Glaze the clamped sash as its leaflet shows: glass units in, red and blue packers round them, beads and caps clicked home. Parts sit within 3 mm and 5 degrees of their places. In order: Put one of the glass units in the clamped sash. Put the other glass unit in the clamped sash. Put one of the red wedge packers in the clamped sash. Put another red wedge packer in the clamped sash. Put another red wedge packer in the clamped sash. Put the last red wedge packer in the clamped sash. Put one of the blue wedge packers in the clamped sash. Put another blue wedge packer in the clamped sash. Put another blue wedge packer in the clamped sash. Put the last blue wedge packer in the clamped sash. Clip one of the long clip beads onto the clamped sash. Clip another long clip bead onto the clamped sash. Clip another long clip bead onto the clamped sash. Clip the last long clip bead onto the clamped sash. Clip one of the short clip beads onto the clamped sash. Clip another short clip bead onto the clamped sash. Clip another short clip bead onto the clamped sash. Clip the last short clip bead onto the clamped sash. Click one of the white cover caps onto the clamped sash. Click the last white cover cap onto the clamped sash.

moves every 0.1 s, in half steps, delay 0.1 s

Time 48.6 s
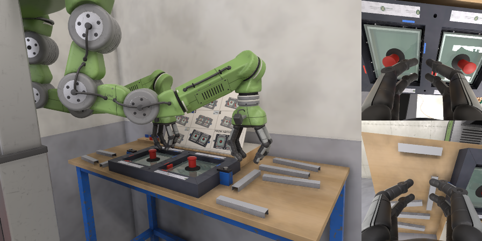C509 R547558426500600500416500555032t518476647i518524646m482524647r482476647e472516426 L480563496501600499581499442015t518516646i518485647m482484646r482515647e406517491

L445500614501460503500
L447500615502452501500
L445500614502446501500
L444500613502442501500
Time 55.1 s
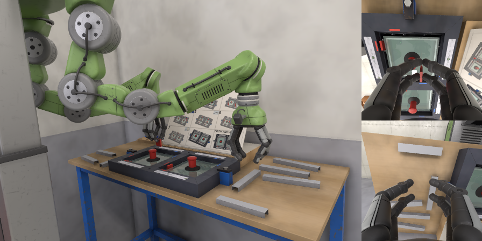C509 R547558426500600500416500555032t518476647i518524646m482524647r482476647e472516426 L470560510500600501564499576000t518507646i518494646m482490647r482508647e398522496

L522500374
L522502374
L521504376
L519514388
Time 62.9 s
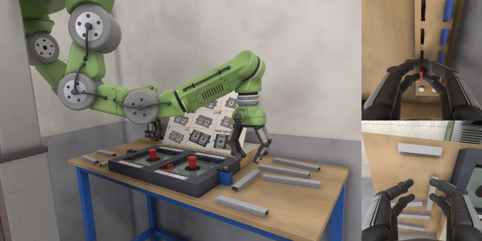C509 R547558427500600500416500555032t518476647i518524646m482524647r482476647e472516426 L457578603500600500564500577000t518507646i518495646m482490646r482508646e409512542

Lr500494498
hold
hold
L498492499
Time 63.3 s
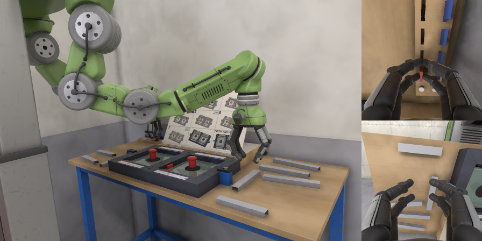C509 R547558427500600500416500555032t518476647i518524646m482524647r482476647e472516426 L457578603500600500564500577000t518508646i518495646m482490647r482509647e409512542

L498484499
L498478499
L498472496
L497458489500502500500
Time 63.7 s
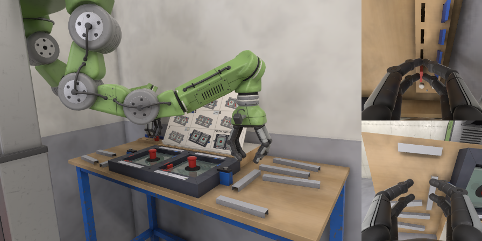C509 R547558427500600500416500555032t518476647i518524646m482524647r482476647e472516426 L457575603500600500564500577000t518508646i518495646m482490647r482509647e409512541

L493446475500504500500
L491450448500518500500
L488460421499534502500
L485476406499546502500
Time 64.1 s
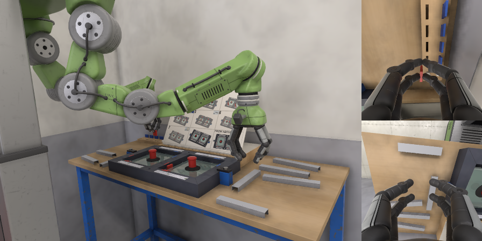C509 R547558427500600500416500555032t518476647i518524646m482524647r482476647e472516426 L456565595501600501571499570000t518508646i518495646m482490647r482509647e407512537

L485488401499552502500
L485498399499556502500
L485502399496556502500
L485502399496556502500
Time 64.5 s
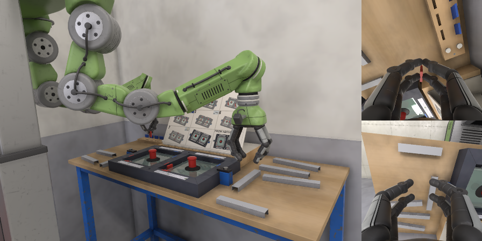C509 R547558426500600500416500555032t518476647i518524646m482524647r482476647e472516426 L454562574501600502592499539000t518508646i518495646m482490647r482509647e401518522

L486502400497556501500
L485502401499556502500
L485500399499556502500
L485500399497556501500
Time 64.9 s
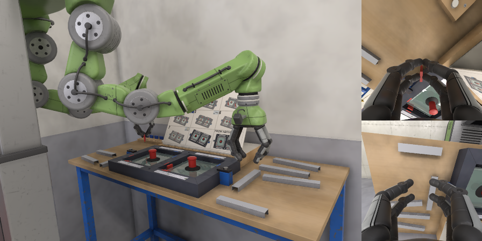C509 R547558426500600500416500555032t518476647i518524646m482524647r482476647e472516426 L451563553501600501600499498000t518508646i518495646m482490647r482509647e393520508

L484502400497556501500
L484502400499556502500
L485504401499556502500
L485510406497552501500
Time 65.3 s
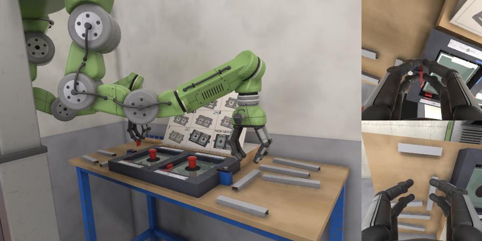C509 R547558426500600500416500555032t518476647i518524646m482524647r482476647e472516426 L449563531501600501591500458000t518508646i518495646m482490647r482509647e383520497

L487516414497544501500
L490522437497528501500
L492524463e483502493
L494518483e490498497
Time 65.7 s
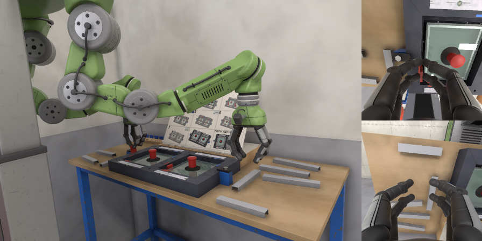C509 R547558426500600500416500555032t518476647i518524646m482524647r482476647e472516426 L447566515501600501577500436000t518508646i518495646m482490647r482509647e376521492

Le497498498
L498500499500502500500
hold
L497498501500500500500
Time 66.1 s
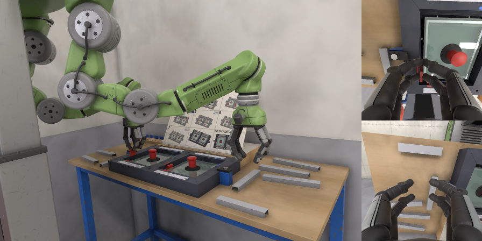C509 R547558427500600500416500555032t518476647i518524646m482524647r482476647e472516426 L447568514500600500576500435000t518508646i518495646m482490647r482509647e375521491

L496500500
L497506498
L499514497
L499516497498498499500
L498514499
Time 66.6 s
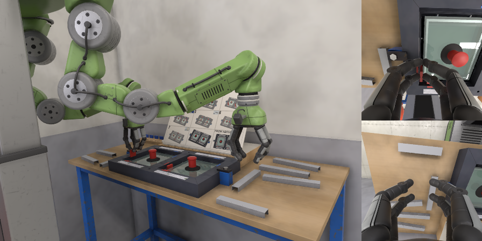C509 R547558426500600500416500555032t518476647i518524646m482524647r482476647e472516426 L447569514500600500576500435000t518508646i518495646m482490647r482509647e375521491

L497512501500500500500
L496512500
L497508498
L498504499
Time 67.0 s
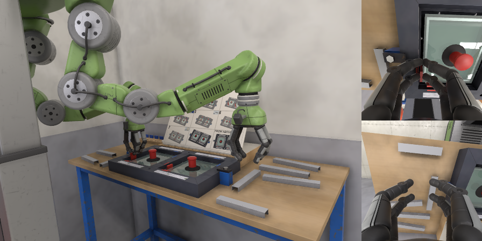C509 R547558427500600500416500555032t518476647i518524646m482524647r482476647e472516426 L447573514500600500577500436000t518508646i518495646m482490647r482509647e375523491

Lt500500499i500500499m500503498r500497498
Lt500504500i500495500m500499499r500502499
L497500501t500506501i500492501m500496500r500505500
Lt500506501i500492501m500495500r500506500
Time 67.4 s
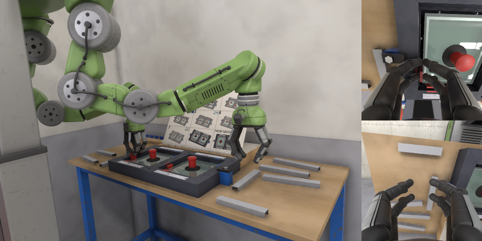C509 R547558427500600500416500555032t518476647i518524646m482524647r482476647e472516426 L447573514500600500577500436000t518509645i518493646m482490646r482509646e375523491

hold
Lm500498500r500502500
L497500498i500498500
hold
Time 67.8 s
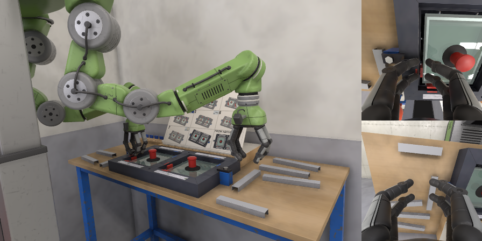C509 R547558426500600500416500555032t518476647i518524646m482524647r482476647e472516426 L447573514500600500577500436012t518515646i518486646m482485646r482515646e375523491

Li500498500
hold
L497498501
L497490501i500500501
L498482503t500501500i500500501m500499500r500501500
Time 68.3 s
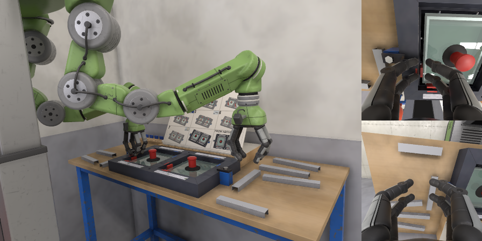C509 R547558427500600500416500555032t518476647i518524646m482524647r482476647e472516426 L447573514500600500577500436014t518515646i518485646m482485646r482515646e374523491

L495474525500498500500
L493470552498492499500
L493476584498480496500
L491486608498466496500
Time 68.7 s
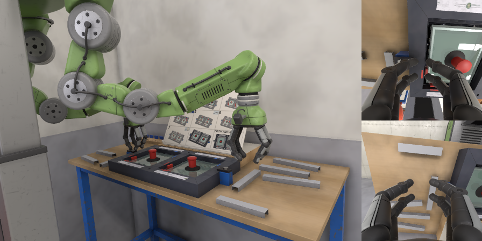C509 R547558426500600500416500555032t518476647i518524646m482524647r482476647e472516426 L446568521501600499579499439015t518516646i518485647m482485646r482515646e376521492

L490492621497454494500
L488496625498446492500
L487500626501442491500
L488500625501442491500
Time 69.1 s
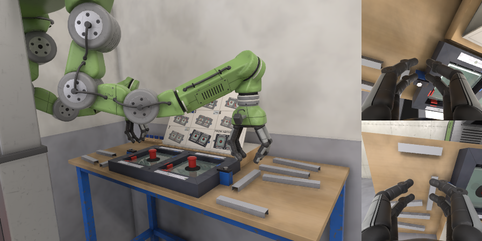C509 R547558427500600500416500555032t518476647i518524646m482524647r482476647e472516426 L444567547506600497595493470015t518516646i518485647m482484646r482516646e382521500

L488498625501442491500
L488498625502442489500
L488498625503442490500
L489498623505442491500
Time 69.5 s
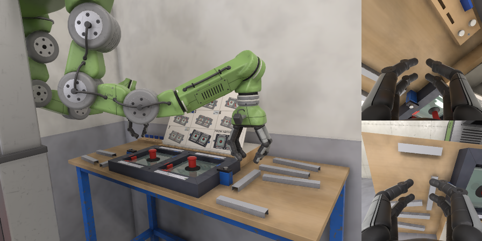C509 R547558427500600500416500555032t518476647i518524646m482524647r482476647e472516426 L442567574513599500598487513015t518516646i518485647m482484646r482516646e388522512

L491498624506440490500
L491500624508440491500
L489500623508442491500
L490498621509446492500
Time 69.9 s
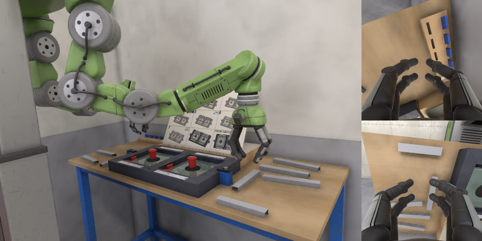C509 R547558427500600500416500555032t518476647i518524646m482524647r482476647e472516426 L440567601517598510583480552015t518516646i518485647m482484646r482516646e391520527

L492502613508456493500
L492510602507466495500
L495520573505480499500
L497524545504492498500
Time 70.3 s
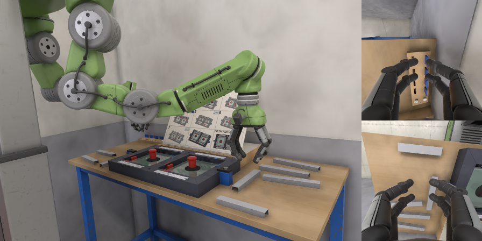C509 R547558427500600500416501555032t518476647i518524646m482524647r482476647e472516426 L438569625517597518563476573015t518516646i518485647m482484646r482516646e394515542

L500516521
hold
hold
hold
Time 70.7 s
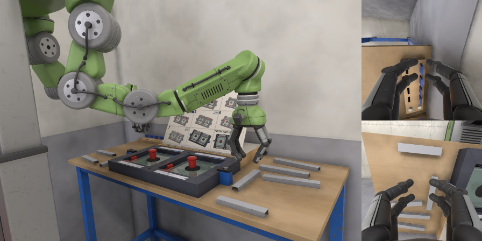C509 R547558427500600500416501555032t518476647i518524646m482524647r482476647e472516426 L437572629517597519562475574015t518516646i518485647m482484646r482516646e395513547

hold
hold
L500500500
L501500498
hold
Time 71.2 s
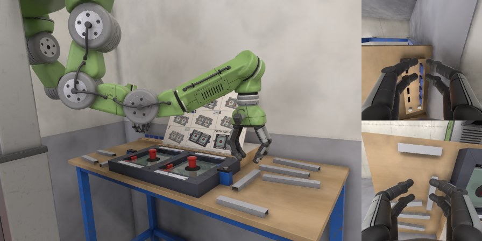C509 R547558427500600500416500555032t518476647i518524646m482524647r482476647e472516426 L438572629517597519562474574015t518516646i518485647m482484646r482516646e395513546

hold
hold
L501514503
L502530504501500503500
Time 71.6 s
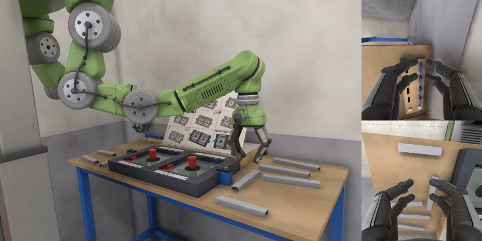C509 R547558427500600500416500555032t518476647i518524646m482524647r482476647e472516426 L438572629517597520562474574015t518516646i518485647m482484646r482516646e395513546

L502532504
L502522504
L500510500
L499502497501500498500
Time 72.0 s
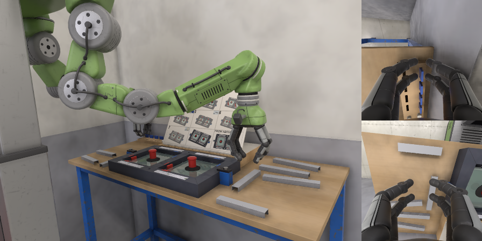C509 R547558427500600500416501555032t518476647i518524646m482524647r482476647e472516426 L439578630516597519562475574015t518516646i518485647m482484646r482516646e396513548

hold
Lt500497500i500504499m500502500r500498500
Lt500495500i500506499m500504500r500495500
Lm500504500
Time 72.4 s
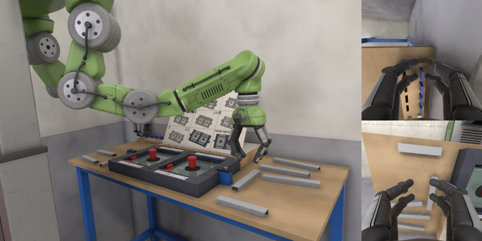C509 R547558427500600500416501555032t518476647i518524646m482524647r482476647e472516426 L439578630516597520562474574012t518514646i518486647m482485646r482515646e396513547

Lt500495500i500505500m500504500r500495500
Lt500495500i500504500m500504500r500495500
Lt500495500i500504500m500504500r500495500
Lt500495500i500504500m500505500r500495500
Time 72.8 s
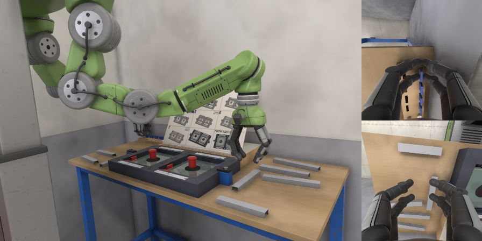C509 R547558427500600500416500555032t518476647i518524646m482524647r482476647e472516426 L439579630516597520562474574000t518508647i518492646m482489647r482509647e396513547

L498498499t500498499i500503499m500503499r500496498
Lt500496497i500508496m500508496r500491495
Lt500498498i500505497m500505497r500495497
hold
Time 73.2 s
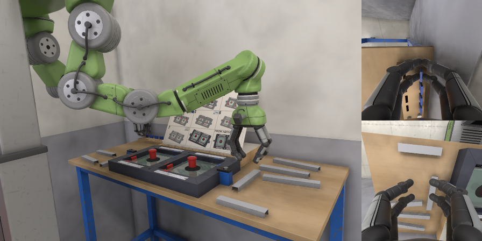C509 R547558427500600500416500555032t518476647i518524646m482524647r482476647e472516426 L439578630516597520562474574000t518506646i518494646m482490647r482507646e396513547

hold
hold
L497498498
L497496498
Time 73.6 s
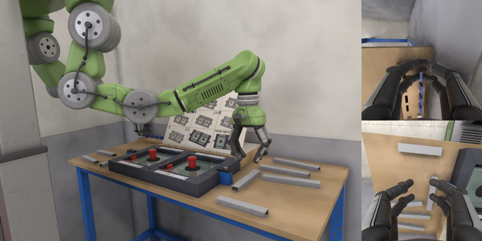C509 R547558427500600500416501555032t518476647i518524646m482524647r482476647e472516426 L439578630516597520562474574000t518507646i518494646m482490646r482508646e396513547

hold
L498498499
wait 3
L497492498
L498484496
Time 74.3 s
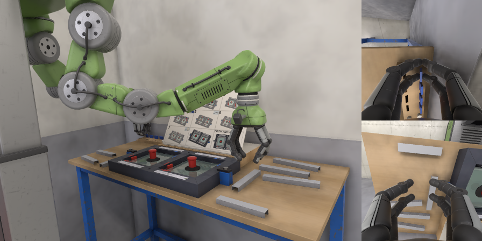C509 R547558427500600500416500555032t518476647i518524646m482524647r482476647e472516426 L439578630516597520562474574000t518507646i518494646m482490646r482508646e396513547

L498478496
L497472494
L499460481
L503454463t500498499i500503499
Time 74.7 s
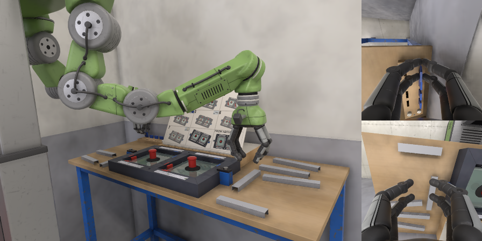C509 R547558427500600500416501555032t518476647i518524646m482524647r482476647e472516426 L438574629516597520562474574000t518507646i518494646m482490646r482508646e396513547

L508462431499500502500
L513474401496500502500
L516486384
L516494380495500504500
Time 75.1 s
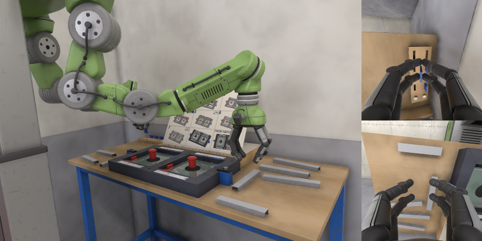C509 R547558427500600500416501555032t518476647i518524646m482524647r482476647e472516426 L440566616516597520562475574000t518507646i518494646m482490646r482508646e394518536

L520500378493500505500
L524502380492500507500
L527502382489500507500
L533502383489500507500
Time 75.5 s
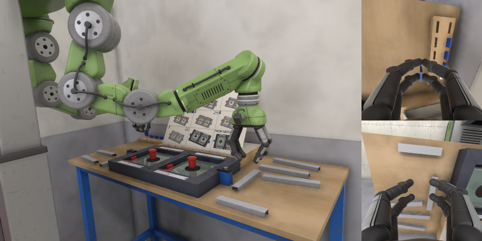C509 R547558426500600500416500555032t518476647i518524646m482524647r482476647e472516426 L445565590513598517563479575000t518507646i518494646m482490646r482508646e392524520

L541500385489500507500
L547500386489502507500
L554500388489500507500
L559502391490500510500
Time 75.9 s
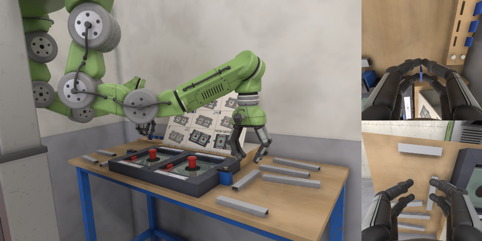C509 R547558427500600500416500555032t518476647i518524646m482524647r482476647e472516426 L454565566508599510564487576000t518507646i518494646m482490646r482508646e393525511

L563500395491500508500
L565500396490500506500
L565500396491500504500
L565498399494500503500
